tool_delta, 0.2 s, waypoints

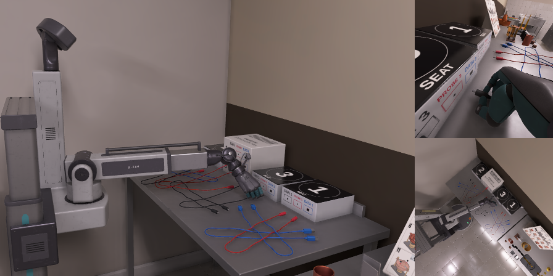R 252 677 1674, 40 88 25, 46 5 -89, 0, tips 18 36 104, 19 58 103, 7 33 81, -8 30 73, -16 31 64. Base. Camera 683, 1 24 97, 100 -3 0

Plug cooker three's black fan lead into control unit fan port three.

R523417449500500500501t501510494i502491495m500498492r500498492l500500494 B500500500
